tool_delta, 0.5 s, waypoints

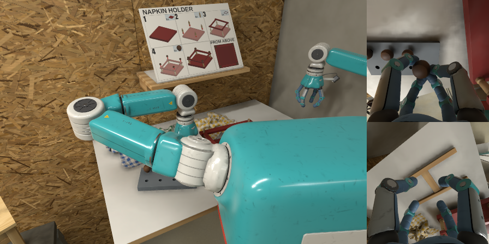R 524 430 912, 0 100 0, -79 0 -61, 51, tips 0 -32 123, 32 0 123, 0 32 123, -32 0 123. L -9 497 671, 0 100 -1, 69 1 72, 6, tips 0 10 119, 29 0 125, 0 -9 119, -4 0 118. Base. Camera 603, -2 49 87, 100 4 0

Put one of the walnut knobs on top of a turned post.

R500500500500500500499t500500500i500500500m500500500r500500500 L487542443500500500494t502493496i461500475m510512493r509500493 B500500500
